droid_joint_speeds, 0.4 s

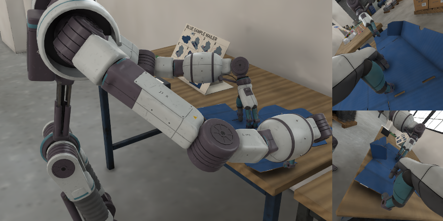R joints 57 41 -56 66 105 -72 -85, 702 -265 837, 0 12 -99, -3 99 12, 37, tips 23 17 140, 23 96 141, 8 54 93. L joints 51 20 -40 68 72 -76 -65, 726 57 823, 1 0 -100, -3 100 0, 60, tips 22 -17 153, 30 -98 154, 6 -98 154. Torso joints 557. Base. Camera -107 -1374 1741, 27 84 -47, 95 -31 -2

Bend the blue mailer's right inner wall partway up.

[0.00, 0.03, 0.10, 0.09, 0.25, -0.04, 0.01, 0.75, 0.002, 0.003, -0.003, 0.000, 0.000, 0.000, 0.000, 0.000, 0.000, 0.00, 0.00, 0.00, -0.01, 0.00, 0.00, 0.00, 0.45, 0.000, -0.003, 0.000, 0.000, 0.000, 0.000, 0.000, 0.000, 0.000, 0.000, 0.000, 0.000, 0.000]
